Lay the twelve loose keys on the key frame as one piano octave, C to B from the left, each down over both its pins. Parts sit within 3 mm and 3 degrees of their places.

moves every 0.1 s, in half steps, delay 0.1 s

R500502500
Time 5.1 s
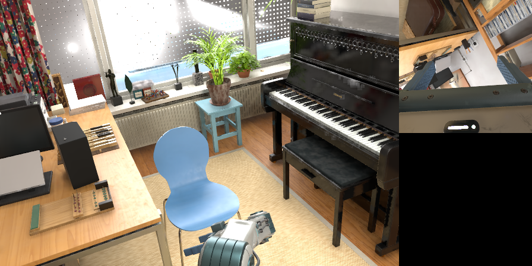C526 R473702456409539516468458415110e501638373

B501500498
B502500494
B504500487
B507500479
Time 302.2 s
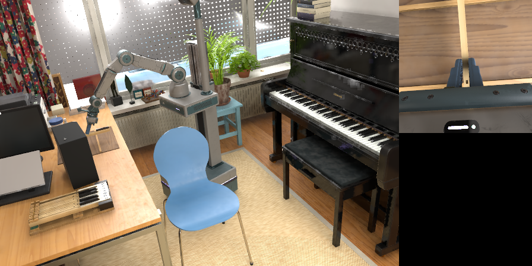C526 R279743779457589483464500593010e362630817

hold
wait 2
R497502501
hold
hold
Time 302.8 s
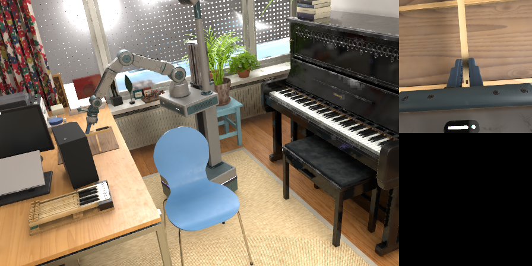C526 R279743779457589483464500593010e362630817

hold
R504490501
R513478501
R529462498
R546450492500498500500
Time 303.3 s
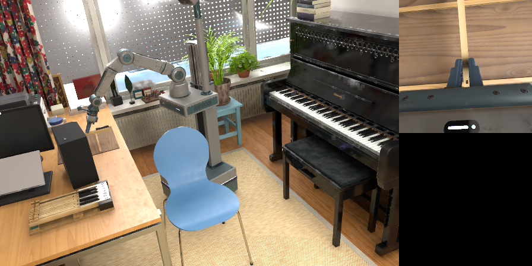C526 R280741780457589483464500593010e363628817

R569440481500492500500
R592438473500486500500
R605446465500478500500
R612458459501472498500
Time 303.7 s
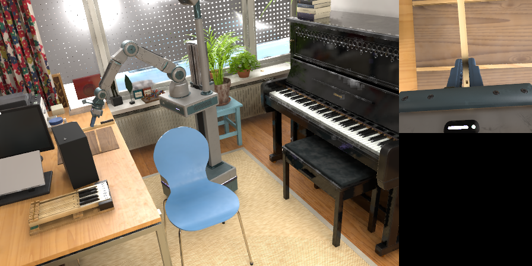C526 R294728776457588480459500591010e374614817

R613470455501468498500
R612476446500468500500
R611480437500472500500
R607482432501478498500
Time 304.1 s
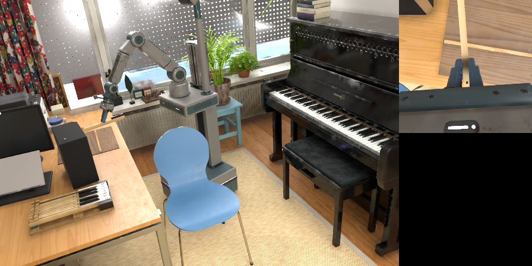C526 R318720766463588472440500580010e386603819

R601484425501486498500
R594484420
R590486414500504500500
R588492414500512500500e589498433
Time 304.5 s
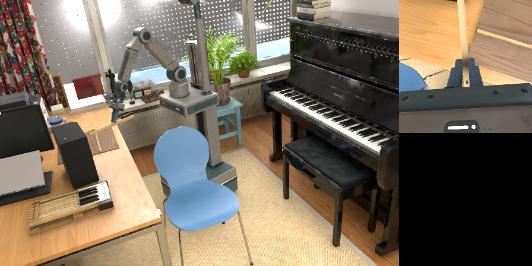C526 R337716752466589468431500573010e400598812

R585498412500520500500e593510430
R581504411500526500500e594520427
R581516411500530500500e596534423
R581524411499532502500e593544424
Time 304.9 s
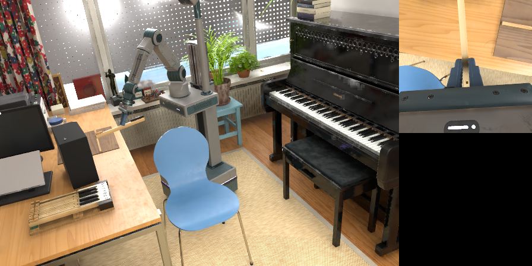C526 R356714733464589472440500580010e419600796

R578534412499530502500
R574542412500526500500
R568550410500522500500
R563552408500516500500
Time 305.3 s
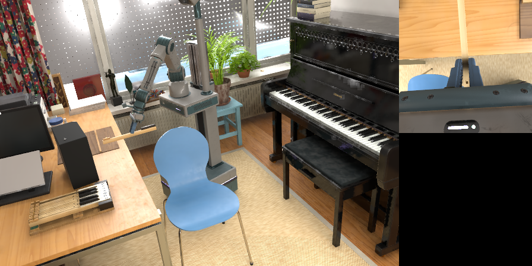C526 R375721712457589482462500592010e436613779

R557554406499510502500
R550554408
R541548419498500499500
R531538435
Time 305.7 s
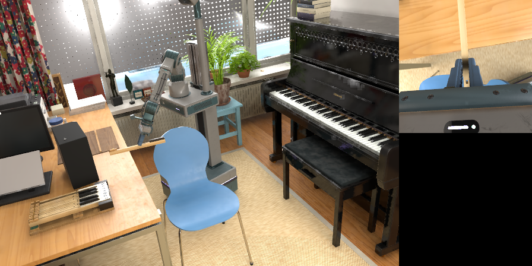C526 R388733692455588487470499595010e444631766

R517526455
R511516472
R505508487
hold
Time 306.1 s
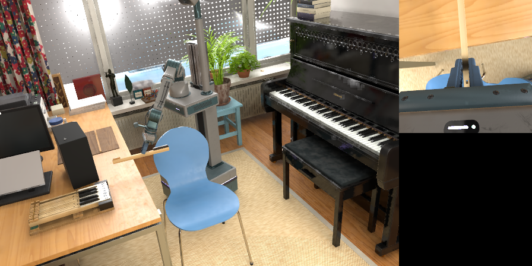C526 R393739681456589486470500595010e444642761

hold
hold
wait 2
R498500499
hold
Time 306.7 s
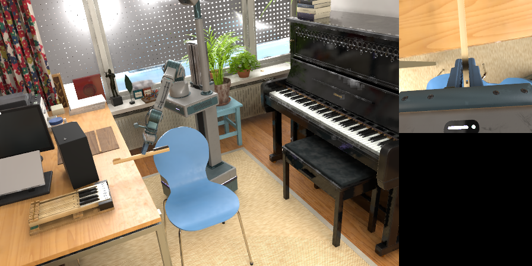C526 R393739680456589486469500595010e443643761

hold
R500502500
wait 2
B504500500
B512500500
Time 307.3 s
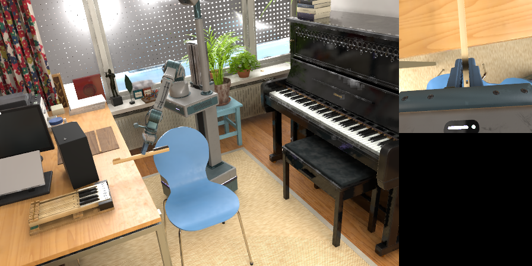C526 R393739680456589486469500595010e443643761

B521500501
B529500501
B536500502
B543500503
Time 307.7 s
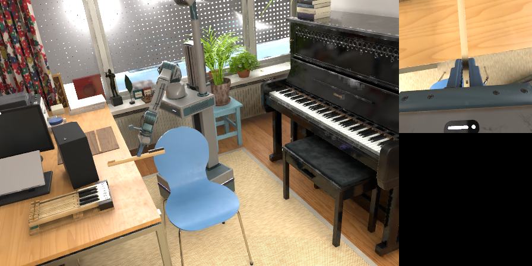C526 R385739674456589486469500595010e437643756

B550500504
B556500504
B560500504
B564500505
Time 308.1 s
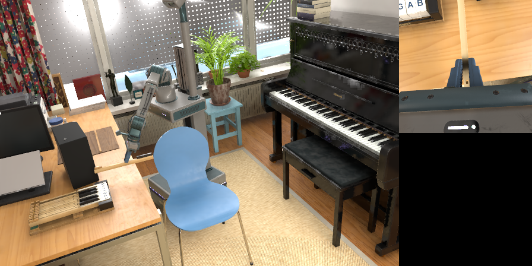C526 R369739660456589485468500595010e421643743

B567501505
B570501505
B571500503
B571500502
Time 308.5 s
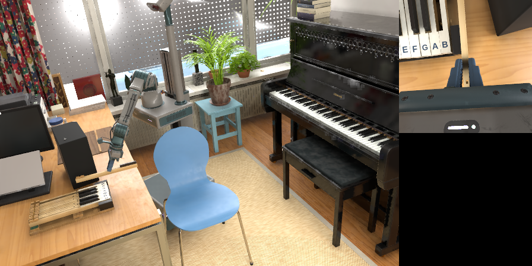C526 R349739640456589485467500594010e400643725

B570500504
B568500505
B565500505
B561501504
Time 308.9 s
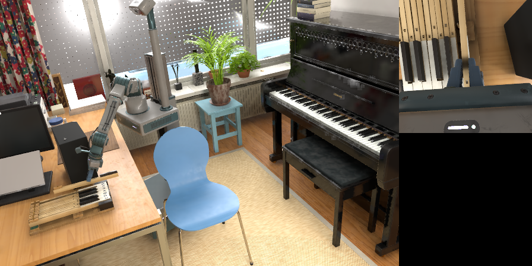C526 R327739621456589484466500594010e377643706

B556501504
B550500502
B543500501
B537500502
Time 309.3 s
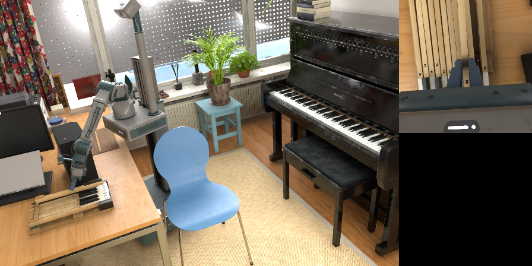C526 R311739605457589484465500594010e360643690

B529500502
B521500501
B513500501
hold
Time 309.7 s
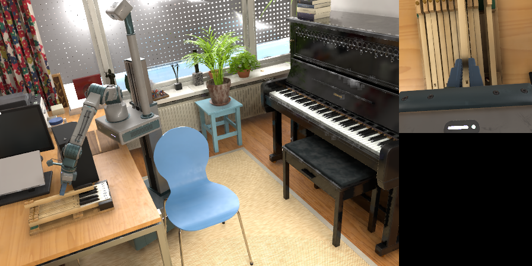C526 R303739598457589484465500594010e350643681

hold
hold
hold
hold
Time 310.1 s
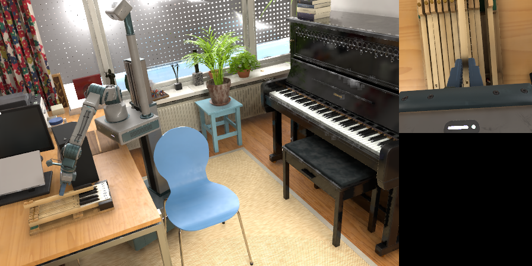C526 R303739597457589483464500593010e349643680

hold
R499502502
R499502513
R499502525
R496502544500498500500
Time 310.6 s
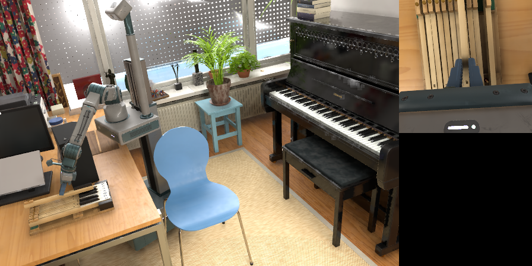C526 R303739599457589483464500593010e350642681

R494506555
R496510550
R497512531
R499510515
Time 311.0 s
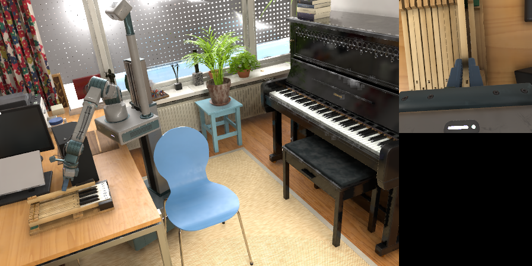C526 R302740609457589483464500593010e352635684

hold
hold
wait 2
R500502500
R501502498
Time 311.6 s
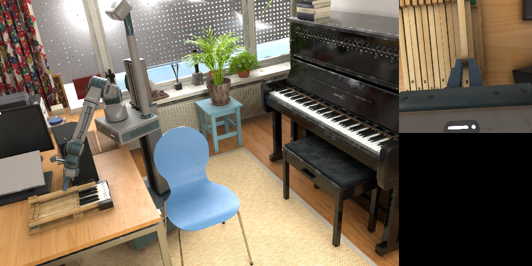C526 R302741610457589483464500593010e352635684

R501504498
hold
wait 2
R500504500
R500508500
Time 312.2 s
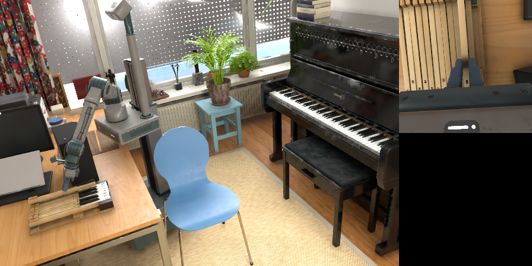C526 R302741610457589483464500593010e352635684

R500512500
R500512500
R500514500
R500514500
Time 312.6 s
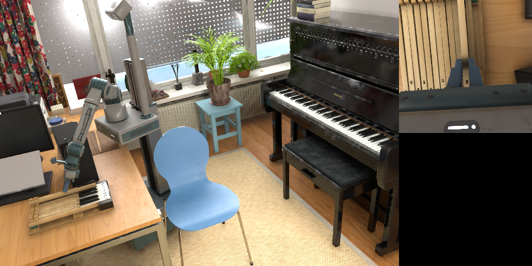C526 R302743610457589483464500593010e352636684

R500514500
R500512500
R500512500
R500512500
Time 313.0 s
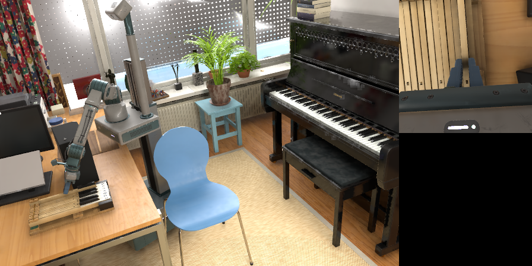C526 R302746610457589483464500593010e352638683

R500514500
R500512500
R501510498
R501510498
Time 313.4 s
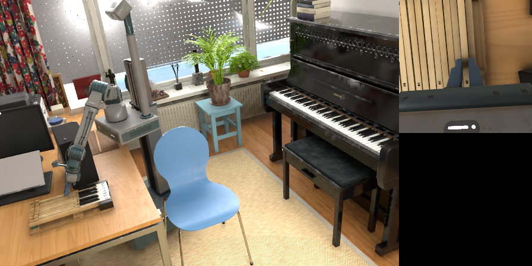C526 R302748610457589483464500593010e353640682

hold
hold
R500502500498500499500
hold
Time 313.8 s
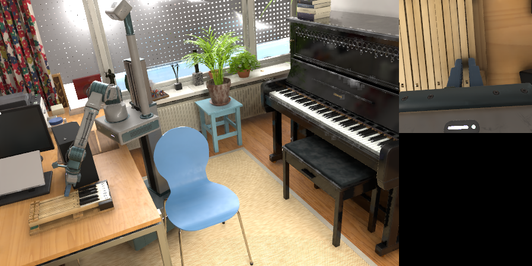C526 R302749610457589484464500593010e353640682

hold
R500502500500500500510
R501502498500500500506
R500502500
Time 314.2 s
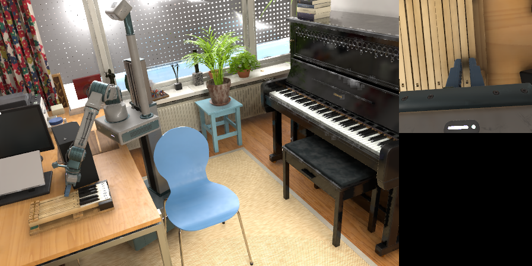C526 R302749610457589483463500593021e353640682

hold
R499496502
R500488500
R502470501
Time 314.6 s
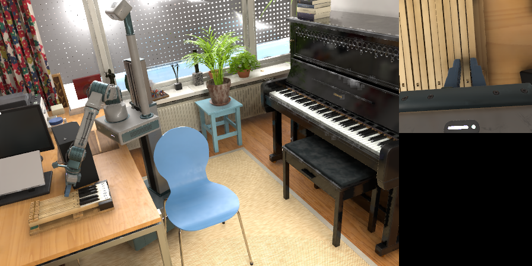C526 R302749610457589483463500593016e353640682

R504450501
R520436497
R546432492
R570442486
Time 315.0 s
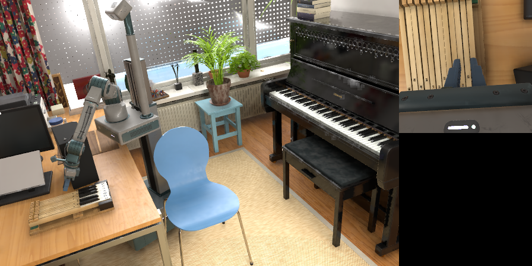C526 R304739609457589483463500593016e353633685

R586456483
R586470483
R576476486
R557484490
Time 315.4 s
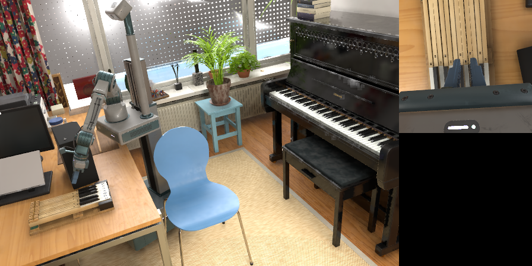C526 R319729606457589483463500593016e362630689

R537490493
R519496496
R507500498
hold
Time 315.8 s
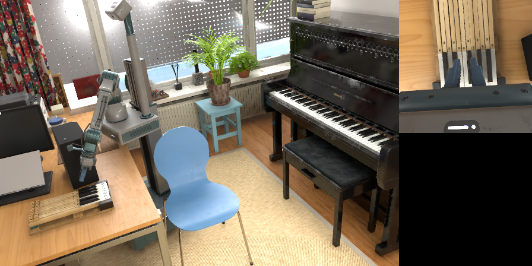C526 R330725604457589483463500593016e366630690

hold
hold
hold
hold
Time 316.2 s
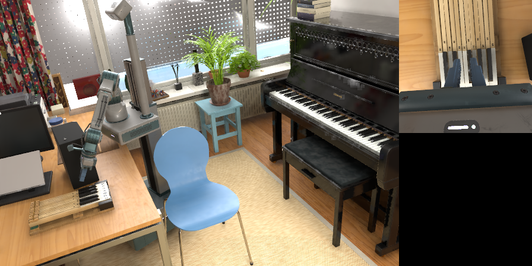C526 R330725604457589483463500593016e366630690

hold
hold
hold
hold
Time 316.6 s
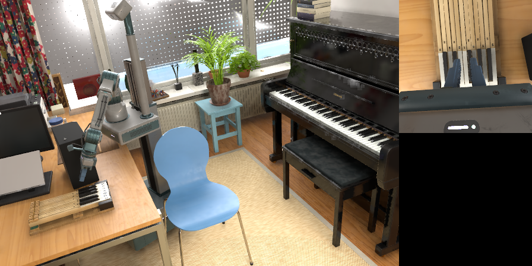C526 R330725604457589483463500593016e366630690

done
